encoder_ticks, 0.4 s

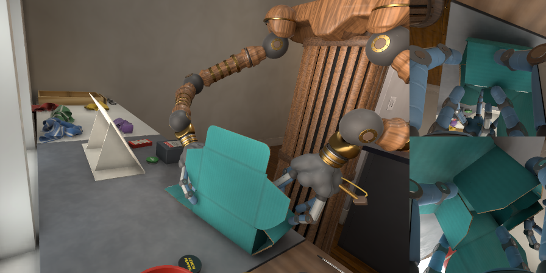R joints 42 60 -105 92 98 -47 -60, 609 58 918, -11 71 -69, -10 68 72, 95, tips 0 -55 178, 100 0 179, 0 60 179, -78 -1 179. L joints 87 60 -105 124 72 -77 -76, 507 275 972, 7 -39 -92, 43 84 -33, 74, tips 0 47 179, 46 0 179, 0 -47 179, -47 0 179. Torso joints 475. Base. Camera 1061 598 1323, -57 -77 -29, -82 56 11
2521,2730,856,3097,3167,1509,1363,95,0,-55,178,100,0,179,0,60,179,-78,-1,179,3038,2726,853,3455,2867,1167,1179,74,0,47,179,46,0,179,0,-47,179,-47,0,179,475,0,0,2048

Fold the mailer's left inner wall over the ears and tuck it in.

2519,2727,856,3092,3165,1509,1361,95,0,-54,180,100,-3,179,0,60,179,-76,-1,179,3114,2705,881,3390,2992,1210,969,74,0,47,179,46,0,179,0,-47,179,-47,0,179,475,0,0,2048
